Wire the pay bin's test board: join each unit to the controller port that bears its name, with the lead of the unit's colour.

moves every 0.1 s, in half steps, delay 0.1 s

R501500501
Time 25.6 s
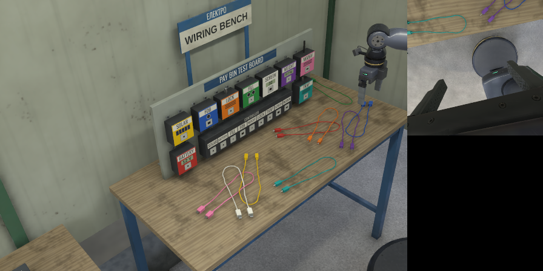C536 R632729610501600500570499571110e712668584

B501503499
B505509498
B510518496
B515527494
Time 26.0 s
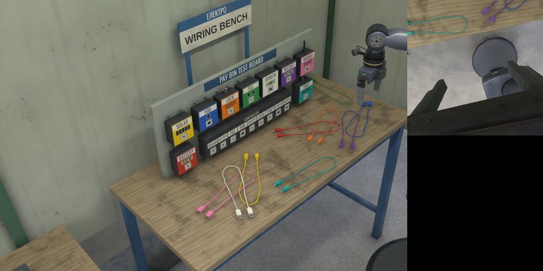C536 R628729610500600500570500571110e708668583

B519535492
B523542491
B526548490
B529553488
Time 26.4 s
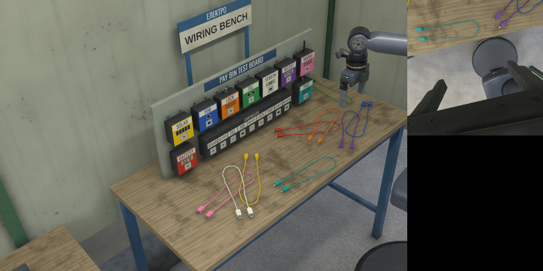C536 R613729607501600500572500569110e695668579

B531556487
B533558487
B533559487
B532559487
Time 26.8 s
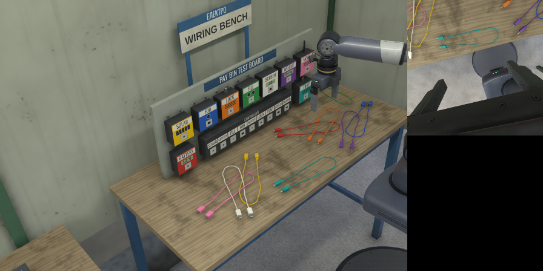C536 R586729603501600500575499567110e668668573

B530556488
R503498500 B529552489
B526546489
B522540491
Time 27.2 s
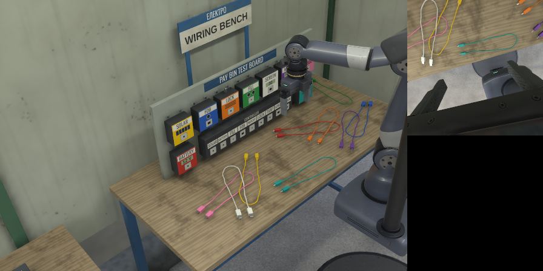C536 R558729600501600500577499563110e636668566

B518533493
B514525494
B509516496
B504508498
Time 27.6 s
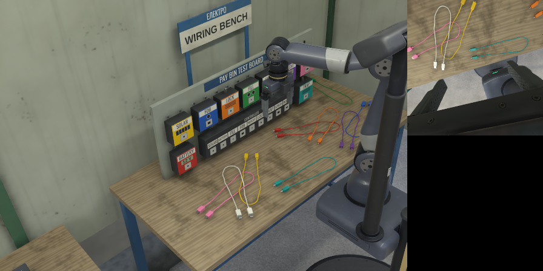C536 R547729600501600500578499562110e625668564

hold
hold
hold
hold
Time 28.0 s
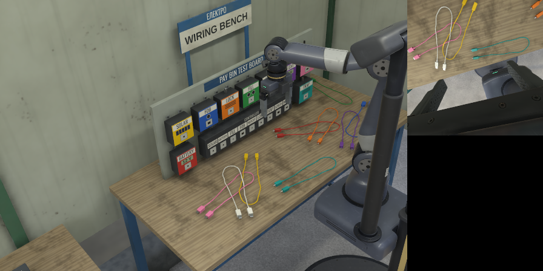C536 R546729599501600500579499562110e623668563

hold
hold
R502502501
R502512501e500512500
R502526501e500528500
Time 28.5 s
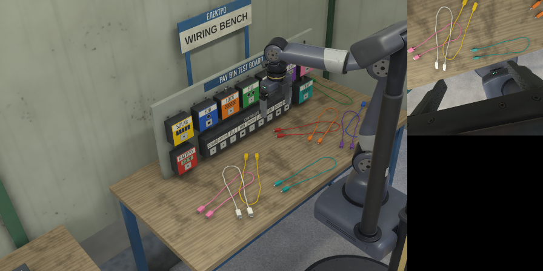C536 R546730599501600500579499562110e623669563

R503538500e500540500
R503548500e500542500
R502552501e500542500
R502544501e500540500
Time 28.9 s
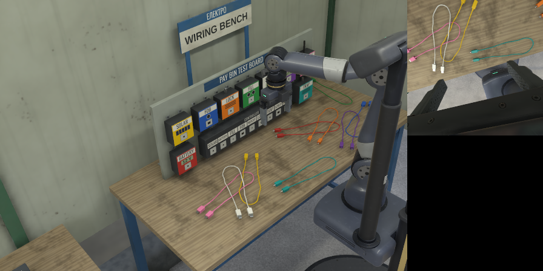C536 R546740599501600500579499562110e623678563

R502538501e500540500
R500538500e500540500
R500538500e500540500
R503538500e500540500
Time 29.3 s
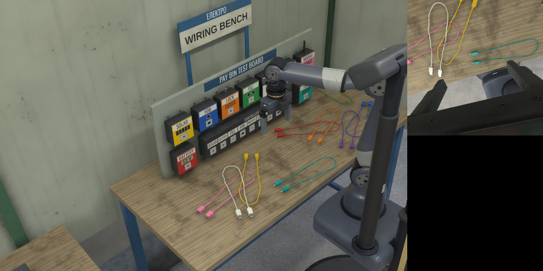C536 R546748599501600500579499562110e622684563

R503536500e500540500
R502528501e500540500
R502514501e500526500
hold
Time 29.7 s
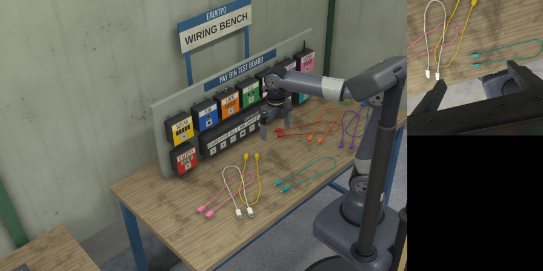C536 R546755599501600500579499562110e623694563

hold
hold
R500500500
R500500500500500500460
R504504498503500503460
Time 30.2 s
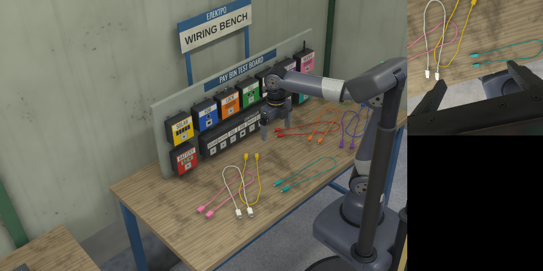C536 R546755599501600500579499562110e623694563

R507508495508500506460
R516520484514500511460
R523536475520500517460
R533550463523500519460
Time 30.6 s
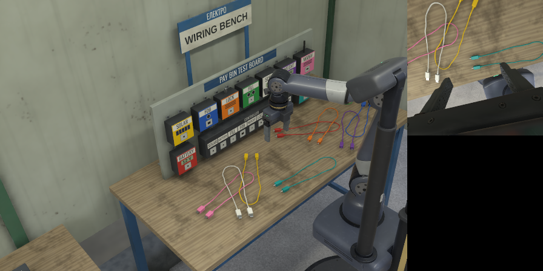C536 R547758598496600506579499562083e628694561

R541560453522498521460
R546564450520498519468
R546566450520500517500
R546568447517500514500
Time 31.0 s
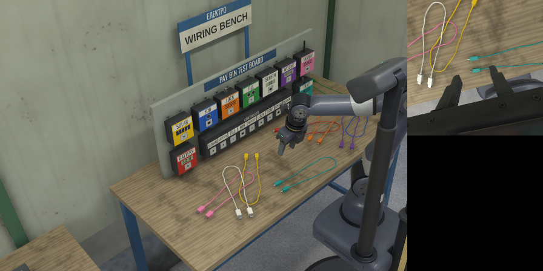C536 R555770588482596523578499562047e647697558

R546566447513500513500
R545564449511500512500
R542560452512500510500
R532546461509500508500
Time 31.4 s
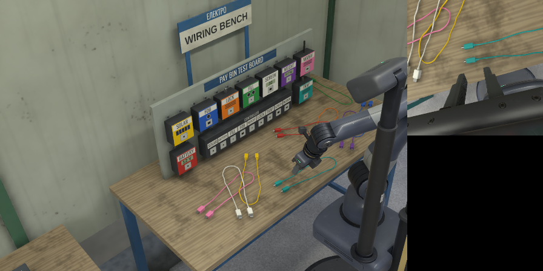C536 R566786575472589536578499563033e659702573

R522530474503500505500
R511516486
hold
hold
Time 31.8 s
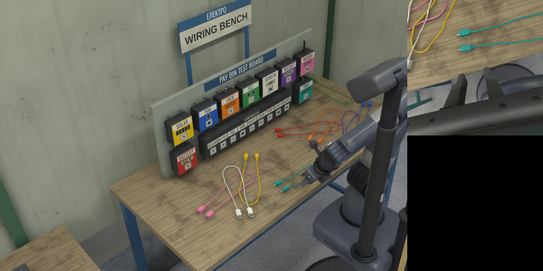C536 R570792570468586539578500563033e657702578

hold
R486502501500502500488
R469504503500506500500
R442504504501512498500
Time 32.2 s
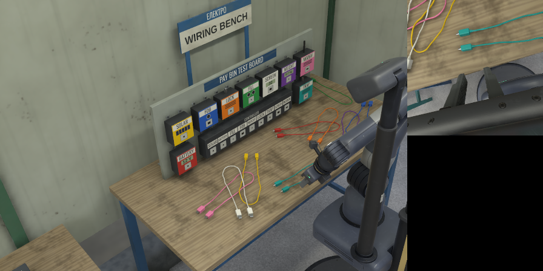C536 R569792570469587539578500562031e655701577

R421504508500518500500
R407506509500520500500
R404508509500520500500
R403508508500520500500
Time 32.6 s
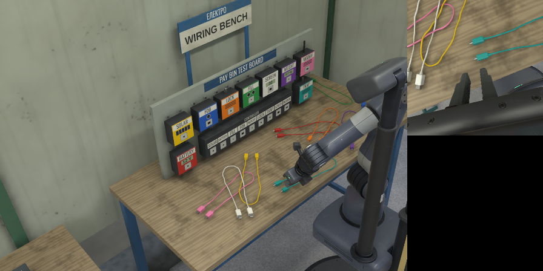C536 R551794572476587543586499551021e629694564

R403506508500522503500
R403506508500522503500
R403506508500520500500
R406506508500520500500
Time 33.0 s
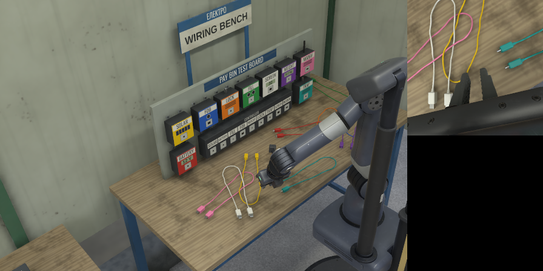C536 R532795574482587546593499538021e610695560

R414506507500518503500
R435504506500514503500
R461502504500508500500
R483500502
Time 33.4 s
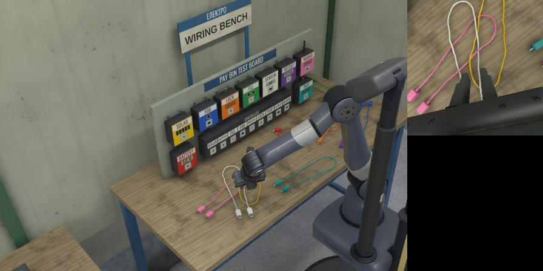C536 R513797575488587549597499524021e591700558

hold
hold
hold
R502498501
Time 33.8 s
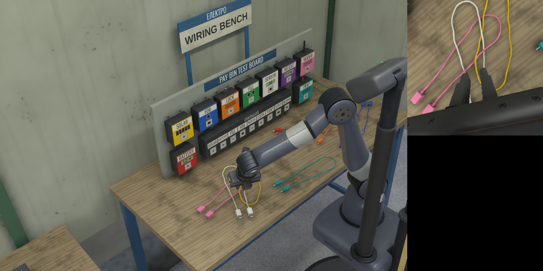C536 R511797576489587549597499523021e589701558

R503496503
hold
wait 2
R500508503500500500495
R499520507
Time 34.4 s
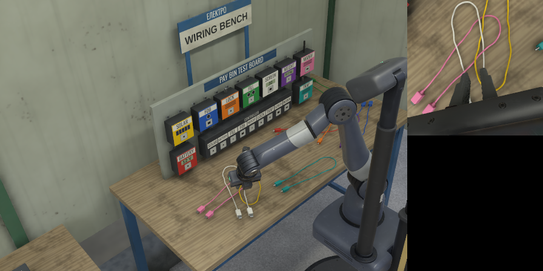C536 R511797576489587549597499523021e589701558

R497538513
R494552516
R495552512
R499546507
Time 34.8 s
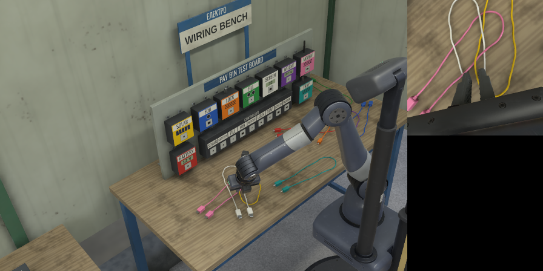C536 R510805578489587549597499523016e584703558

R500530503
R502518501
R503508500
hold
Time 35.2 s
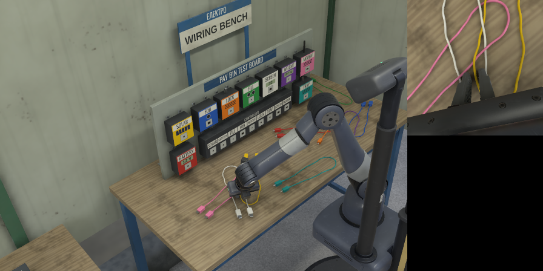C536 R510812579489587549597499524015e580705558

hold
R503504500499502502485
hold
R500504500499500502500
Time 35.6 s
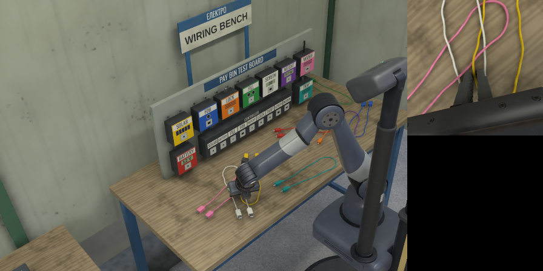C536 R510812579489586549597499523004e580705558

hold
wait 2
R498496499
R498480499
R498460499
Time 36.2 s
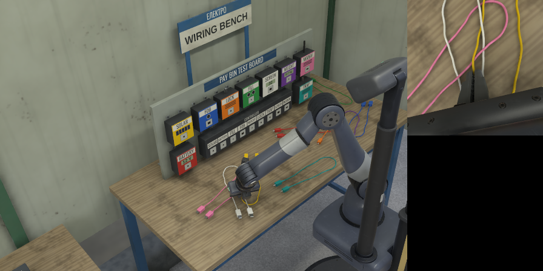C536 R510811579489586549597499523003e580705558

R498440499
R498426499502494501500
R497418500504488501500
R494414501509484502500
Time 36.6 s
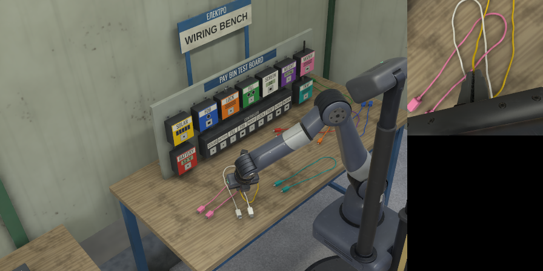C536 R509800578488586549597500525003e587702558

R493414499512478505500
R492412501513474506500
R492410501513472506500
R492410501513472506500
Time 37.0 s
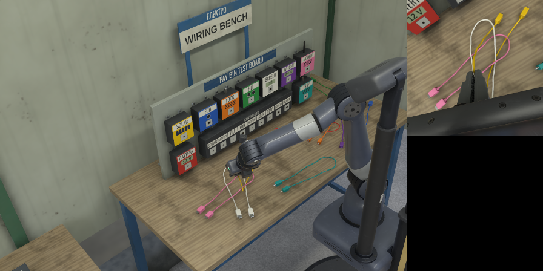C536 R507781578477582553592500540003e597698559

R492412501512474507500
R492410501511474509500
R493412499509476508500
R494414501509476508500
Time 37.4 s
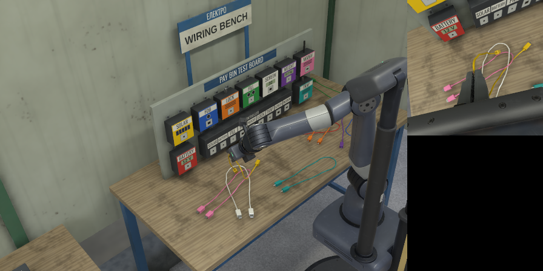C536 R505759578461575553580500560003e610695561

R492414501509476508500
R493412499508476509500
R493414499507476511500
R494414501508476512500
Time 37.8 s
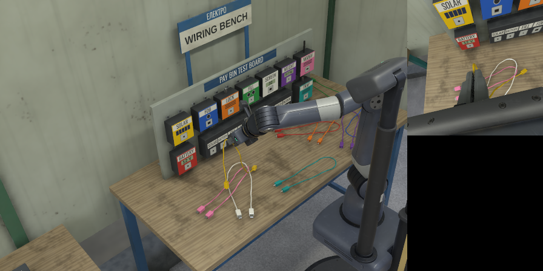C536 R503742578449570550570499572003e617694562

R494414501510478510500
R493414499507478511500
R493414499505476509500
R496424499505478509500
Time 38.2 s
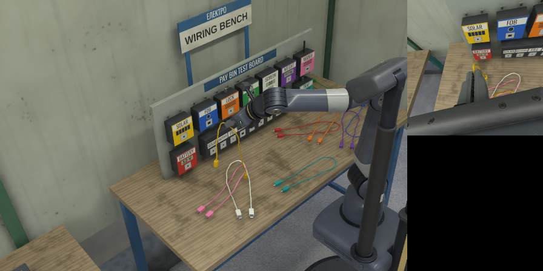C536 R501721578434562543554500584003e624694563

R496444499504484508500
R498466499502492504500
R500486500
R502496501
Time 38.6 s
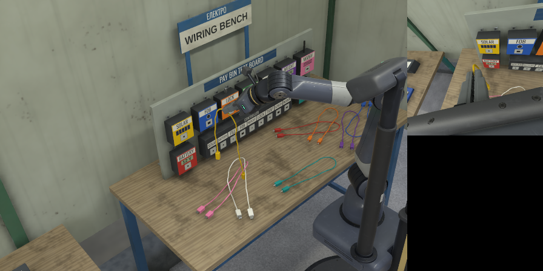C536 R500711577427558537545499589003e625694563

hold
hold
hold
hold
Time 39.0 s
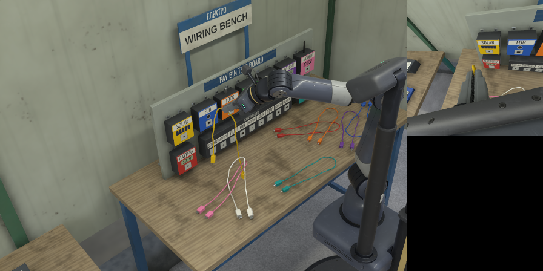C536 R500711577427558537545499589003e625694563

R502502501
hold
hold
hold
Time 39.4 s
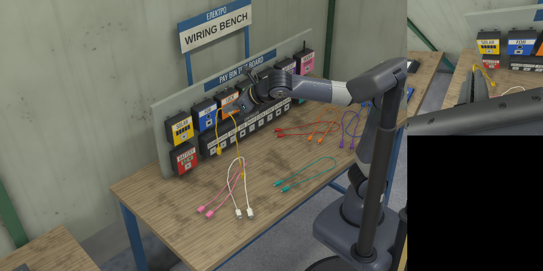C536 R500711577428558537545499589003e625694563

hold
hold
hold
hold
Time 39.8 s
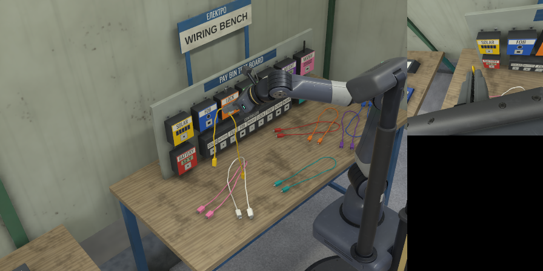C536 R500711577427558537545499589003e625694563

hold
hold
hold
hold
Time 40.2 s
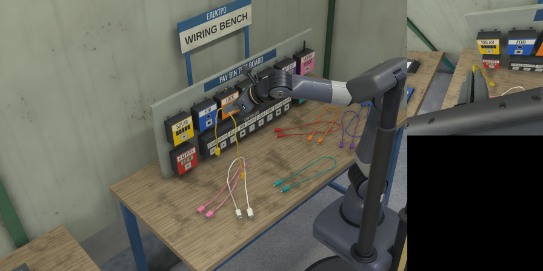C536 R500711577427558537545499589003e625694563

hold
hold
hold
hold
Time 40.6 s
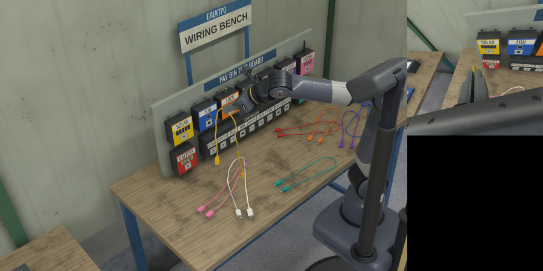C536 R500711577427558537545499589003e625694563

hold
hold
hold
hold
